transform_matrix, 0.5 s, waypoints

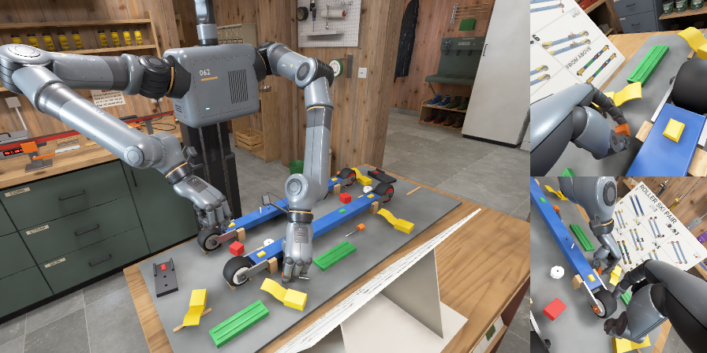R 451 -250 163, 0 0 -100, 91 42 0, 18, tips 17 22 124, 26 70 125, 6 44 75, -13 40 66. L 583 -131 26, -16 -14 -98, -84 54 6, 5, tips 17 -33 124, 25 -63 125, 6 -45 64, -14 -43 57. Base. Camera 1001 -462 576, -74 50 -45, 59 81 -6
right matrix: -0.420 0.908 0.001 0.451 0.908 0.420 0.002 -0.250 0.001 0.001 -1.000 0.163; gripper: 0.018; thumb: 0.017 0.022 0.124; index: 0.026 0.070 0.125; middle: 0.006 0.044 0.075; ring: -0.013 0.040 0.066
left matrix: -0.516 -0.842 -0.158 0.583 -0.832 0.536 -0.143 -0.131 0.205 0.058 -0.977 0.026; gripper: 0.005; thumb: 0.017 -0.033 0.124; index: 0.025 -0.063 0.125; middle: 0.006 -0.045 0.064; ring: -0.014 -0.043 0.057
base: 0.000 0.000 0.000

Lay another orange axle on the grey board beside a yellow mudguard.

right matrix: -0.420 0.908 0.000 0.451 0.908 0.420 0.002 -0.250 0.002 0.001 -1.000 0.163; thumb: 0.016 0.022 0.124; index: 0.025 0.070 0.125
left matrix: -0.499 -0.854 -0.149 0.583 -0.846 0.517 -0.129 -0.122 0.188 0.062 -0.980 0.058; gripper: 0.016; thumb: 0.017 -0.023 0.124; index: 0.026 -0.071 0.125; middle: 0.006 -0.045 0.067; ring: -0.014 -0.042 0.060
